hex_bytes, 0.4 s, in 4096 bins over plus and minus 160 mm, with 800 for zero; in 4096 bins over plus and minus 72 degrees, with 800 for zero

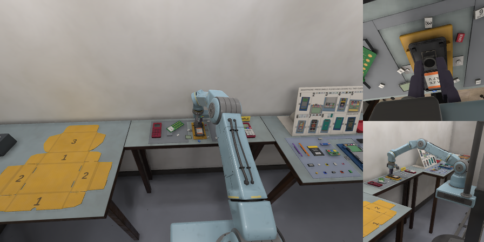R 101 687 730, 0 100 5, 100 -1 5, 19. Camera 1536, 0 68 73, 100 0 0

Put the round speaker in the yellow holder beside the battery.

7F07FB891800800800C70
